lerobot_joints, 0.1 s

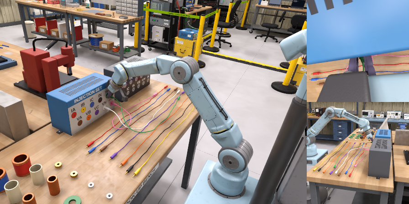R joints 6 39 5 74 -14 44 -13, 752 -41 995, 50 -1 -87, -1 -100 0, 11. Torso joints 446. Camera 37 811 1596, 40 -77 -50, -87 -49 6
{"j1.pos": 6.5, "j2.pos": 38.7, "j3.pos": 4.7, "j4.pos": 73.9, "j5.pos": -13.8, "j6.pos": 43.7, "j7.pos": -12.5, "grip.pos": 16, "t1.pos": 446.4}

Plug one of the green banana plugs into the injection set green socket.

{"j1.pos": 6.5, "j2.pos": 38.6, "j3.pos": 4.7, "j4.pos": 74.2, "j5.pos": -13.7, "j6.pos": 43.6, "j7.pos": -12.5, "grip.pos": 30, "t1.pos": 446.4}
